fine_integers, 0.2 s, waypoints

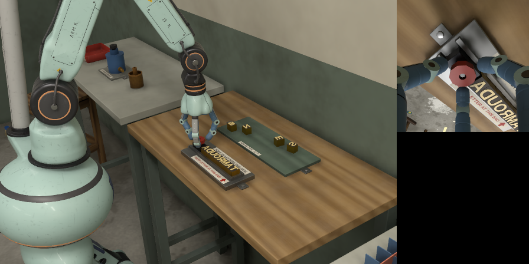R 327 -115 54, 0 0 -100, 33 -94 0, 40, tips 0 -28 146, 24 14 146, -24 14 146. Base. Camera -289 -1203 756, 43 76 -48, 85 -53 -8
32738,-11546,5359,-30958,-5333,61,3956,0,-2798,14645,2373,1383,14642,-2418,1393,14644,0,0,0

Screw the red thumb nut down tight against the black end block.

32747,-11548,5358,-30967,-5274,63,3075,0,-2298,14645,1973,1183,14642,-2018,1193,14644,-6,-4,0
